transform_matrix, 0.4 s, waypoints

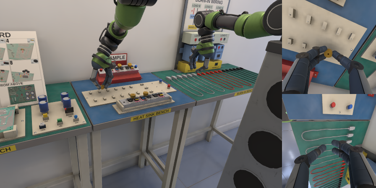R 432 -263 119, 34 -4 -94, 94 10 33, 13, tips 0 -16 146, 12 15 147, -12 14 146. L 543 196 44, 0 1 -100, -26 96 0, 12, tips 0 15 145, 12 -13 146, -12 -14 147. Base. Camera -219 439 392, 77 -46 -43, -48 -87 7
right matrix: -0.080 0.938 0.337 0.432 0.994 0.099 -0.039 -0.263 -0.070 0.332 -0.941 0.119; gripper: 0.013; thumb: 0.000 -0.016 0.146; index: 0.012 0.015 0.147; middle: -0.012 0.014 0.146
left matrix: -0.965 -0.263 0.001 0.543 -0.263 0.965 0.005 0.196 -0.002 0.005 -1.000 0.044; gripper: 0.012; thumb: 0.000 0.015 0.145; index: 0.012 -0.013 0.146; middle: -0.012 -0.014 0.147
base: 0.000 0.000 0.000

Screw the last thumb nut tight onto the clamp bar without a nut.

right matrix: -0.078 0.938 0.338 0.432 0.995 0.095 -0.034 -0.263 -0.064 0.333 -0.941 0.119; gripper: 0.014; index: 0.012 0.015 0.146; middle: -0.012 0.015 0.146
left matrix: -0.968 -0.252 -0.002 0.543 -0.252 0.968 -0.001 0.196 0.002 -0.001 -1.000 0.077; gripper: 0.000; thumb: 0.000 0.008 0.142; index: 0.012 -0.007 0.144; middle: -0.012 -0.007 0.145
